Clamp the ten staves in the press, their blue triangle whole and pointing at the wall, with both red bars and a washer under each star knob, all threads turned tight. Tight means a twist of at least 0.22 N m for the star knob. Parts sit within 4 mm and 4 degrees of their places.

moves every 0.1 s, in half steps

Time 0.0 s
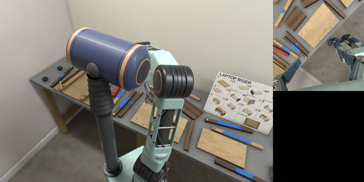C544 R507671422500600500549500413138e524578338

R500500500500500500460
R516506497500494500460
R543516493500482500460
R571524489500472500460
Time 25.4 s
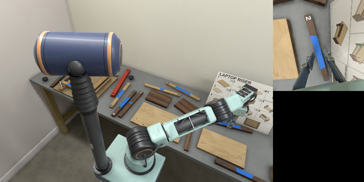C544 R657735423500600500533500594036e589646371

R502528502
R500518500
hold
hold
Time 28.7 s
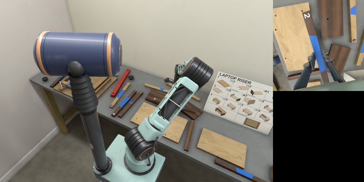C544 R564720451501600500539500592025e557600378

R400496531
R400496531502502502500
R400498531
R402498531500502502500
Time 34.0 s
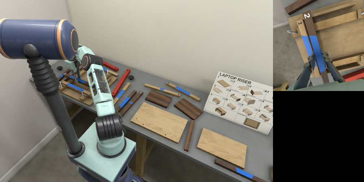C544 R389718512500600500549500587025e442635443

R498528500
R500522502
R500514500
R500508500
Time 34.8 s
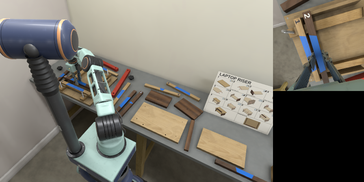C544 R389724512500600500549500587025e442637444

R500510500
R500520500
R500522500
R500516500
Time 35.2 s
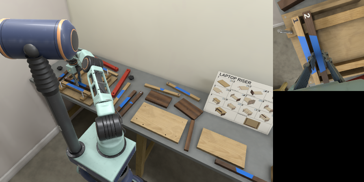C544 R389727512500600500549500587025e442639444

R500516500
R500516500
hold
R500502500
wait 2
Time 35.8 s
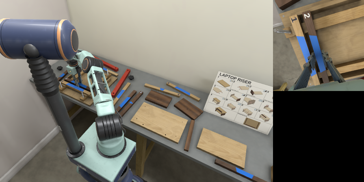C544 R389730512500600500549500587025e442640445

R500502500500500500510
R500502500500500500505
hold
hold
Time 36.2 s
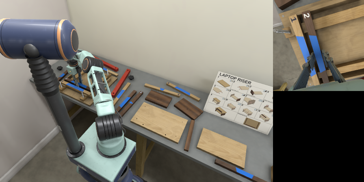C544 R389730512500600500549500587030e442640445

hold
hold
R502476500
R512452501500500500506
R544448505500502500500
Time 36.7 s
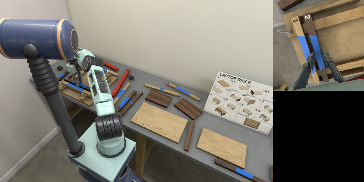C544 R390725512500600500549500587033e443637444

R578464510500504500500
R595484513500506500500
R601498513500506500500
R599504511498504500500
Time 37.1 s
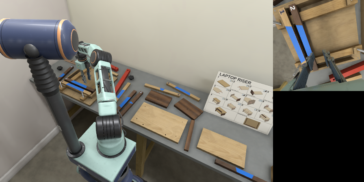C544 R406720514500600501552499585036e456628444

R601504511498504500500
R601504511500506500500
R601506511500506500500e564490497
R601504513500506500500
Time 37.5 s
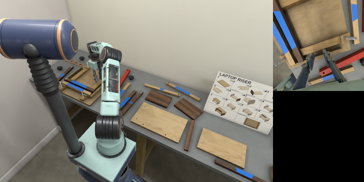C544 R431721517500600500556500583036e470624443

R599504513500506500500
R599504511500506500500
R601506511498506500500
R601504511
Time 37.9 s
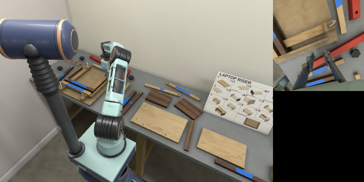C544 R453722520499600500559500580036e482624442

R601504511500504498500
R599504511500506498500
R601506513500506500500
R601506513500506500500
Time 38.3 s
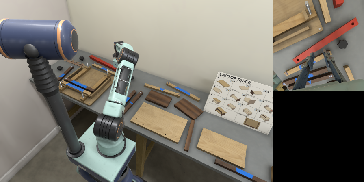C544 R475723523499600500562501578036e491626441

R603504511500506498500
R597504511500506498500
R593504513500504500500
R580504510500504500500
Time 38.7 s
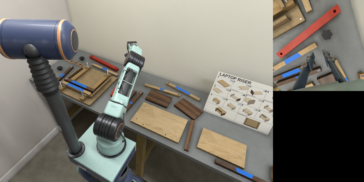C544 R497724526500600500565501576036e499631441

R560502506
R530502504
R508500501
R500500500
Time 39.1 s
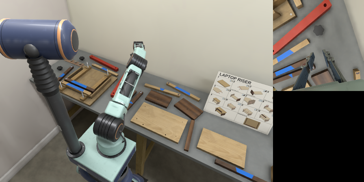C544 R505725527499600500566501575036e502634442

hold
B500499500
B500495500
B500489500
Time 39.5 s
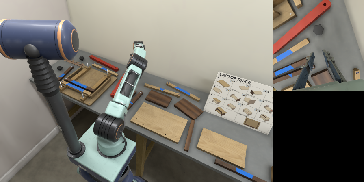C544 R506725526500600500566500575036e502634441

B500481500
B500475500
B500471500
B500468500
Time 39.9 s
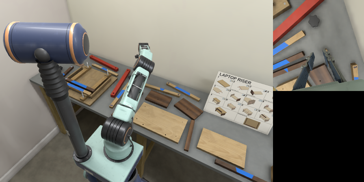C544 R516725521500600500566500575036e511634436

B500469500
B500472500
B500476500
B500483500
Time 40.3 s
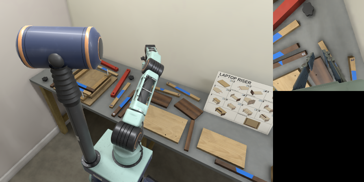C544 R525725515500600500566500575036e522634430

B501491500
B501496500
B502496500
B503492500
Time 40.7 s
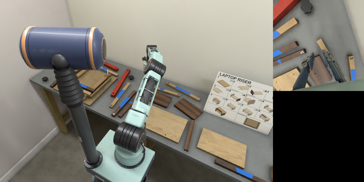C544 R528725514500600500566500575036e525634429

B505487500
B507482500
B509478500
B510475500
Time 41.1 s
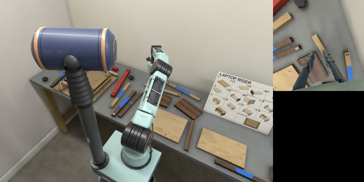C544 R537725513500600500566500575036e532634428

B512471500
B513468499
B514466499
B514464500
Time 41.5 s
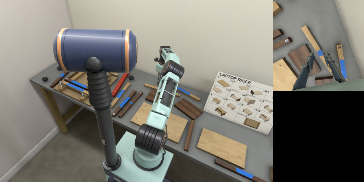C544 R553725511500600500566500575036e547634426

B515463500
B515462499
B515463499
B515464500
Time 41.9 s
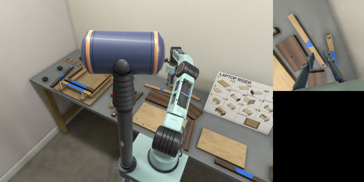C544 R569725509500600500567500575036e565634424

B514466500
B513467500
B512470500
B511472500
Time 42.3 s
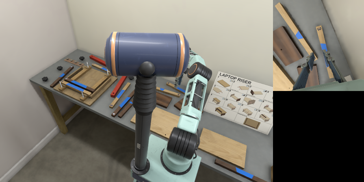C544 R585725507500600500567500575036e580634422

B510475499
B509479499
B507484500
B504489500
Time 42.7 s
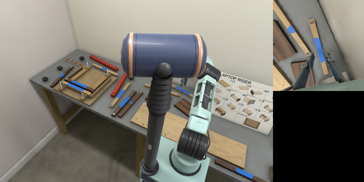C544 R594725506500600500567500575036e591634421

B502493500
hold
hold
R498502500
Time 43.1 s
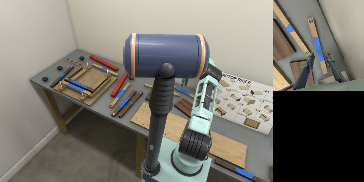C544 R596725505500600500567500575036e592634420

R498516502
R498530502
R498526502
R498510502
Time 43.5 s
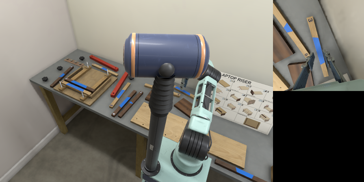C544 R596729506500600499567501575036e592636421

hold
hold
hold
R502516502
R504532502
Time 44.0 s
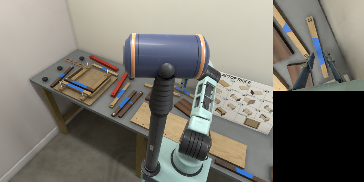C544 R596732506500600500567500575036e592637421

R504536502
R502528500
R500526500
R500526500
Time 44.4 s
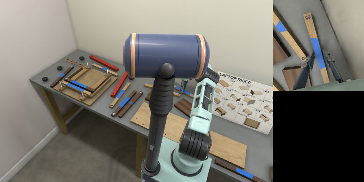C544 R596738506500600500567500575036e592641423

R500516500
hold
hold
R500500500500500500479
hold
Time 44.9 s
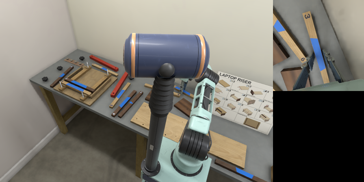C544 R596740506500600500567500575036e592642423

hold
hold
hold
hold
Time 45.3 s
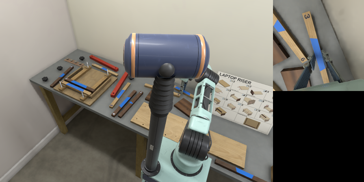C544 R596740506500600500567500575025e592642423

hold
hold
R498472500
R492444499
R464432493502498500500
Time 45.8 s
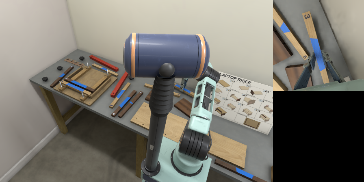C544 R595732506500600500567500575025e592639422

R431444487500494500500
R409462485500494500500
R399480485498494500500
R399488485498494500500
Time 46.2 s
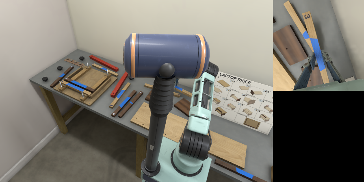C544 R577725503500600500563500577025e585628420

R399488483500494500500
R397488483500492502500
R397488483500492502500
R399490483500494500500e462488501
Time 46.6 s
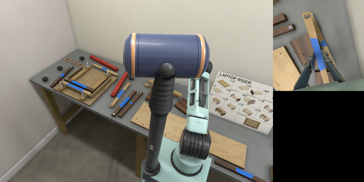C544 R555723499500600500559500581025e576622419

R395488482500494500500
R397488483500494502500
R397488485500492502500
R397488485500492500500
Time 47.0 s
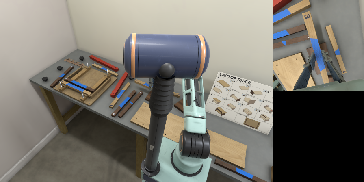C544 R529720495500600500554500584025e566620420

R399490485500494500500
R397490483500494502500
R401490483500494502500
R417490486500494500500
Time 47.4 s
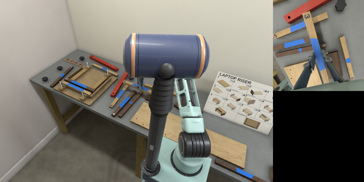C544 R508718491500600500551500586025e554621420

R439494490
R468496494
R490498499
hold
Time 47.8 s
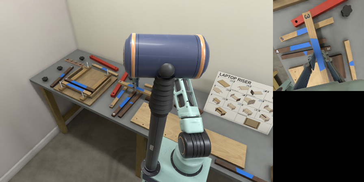C544 R501717490500600500550500587025e549623420

hold
hold
B499502500
B497506500
B495511500
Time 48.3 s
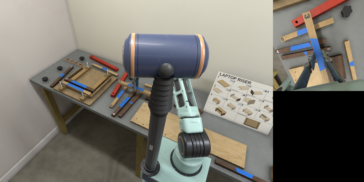C544 R501717490500600500550500587025e548623420

B494516500
B492521500
B490525500
B488528500
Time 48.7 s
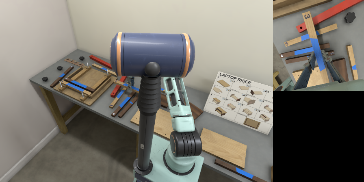C544 R491717491500600500550500587025e539623422

B487530500
B486533499
B486535499
B486536500
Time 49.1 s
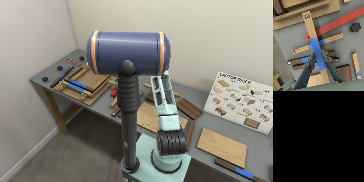C544 R476717493500600500550500587025e524623423

B485537500
B484537500
B484537500
B485536500
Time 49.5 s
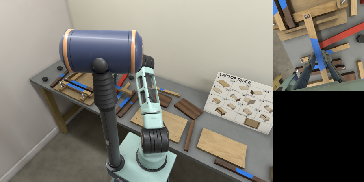C544 R458717495500600500550500587025e506623426

B487534500
B488531500
B488528499
B489524499
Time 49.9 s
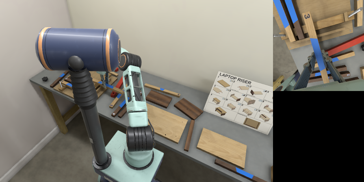C544 R444717497500600500550500587025e491623428

B491521500
B493517500
B495512500
B497507500
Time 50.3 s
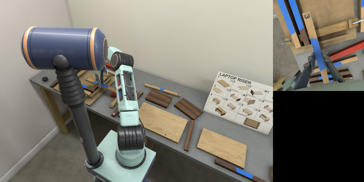C544 R436717498500600500550500587025e483623429

B499504500
B500504500
B500508500
B500513500
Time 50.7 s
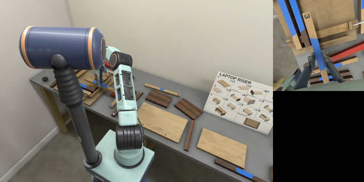C544 R434717499500600500550500587025e481623429

B500519501
B500524501
B500529500
B500532500
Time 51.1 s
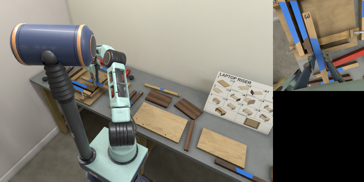C544 R426717503500600500550500587025e472623434

R500500500 B500534501
B500535501
B500535500
B500535500
